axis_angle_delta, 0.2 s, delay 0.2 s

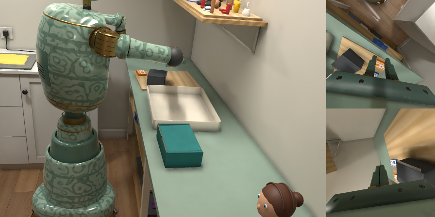R 643 59 188, 61 70 -37, -18 -34 -92, 0. L 425 279 180, 17 0 -98, -1 100 0, 24. Base. Camera -503 -1458 784, 53 72 -44, 83 -55 10

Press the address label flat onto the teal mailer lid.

right position: 0.0 -0.1 0.0; rotation: 0.22 -0.79 -0.57 0.1; gripper: 0.0
left position: 0.0 0.0 0.0
base: -0.4 -1.1 -1.0
